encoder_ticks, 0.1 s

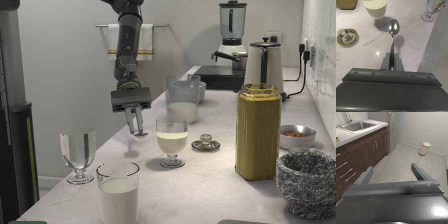R joints 10 21 97 53 -45 140, 616 -246 200, 81 44 -38, 51 -85 11, 110. L joints -45 52 93 -22 -13 -96, 224 617 44, 65 33 -69, 41 -91 -6, 13. Torso joints 945. Camera 1315 961 382, -94 -22 -25, -22 97 -1
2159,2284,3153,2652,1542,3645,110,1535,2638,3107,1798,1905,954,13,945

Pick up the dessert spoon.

2159,2285,3153,2653,1542,3644,110,1551,2594,3176,1874,1724,985,0,945
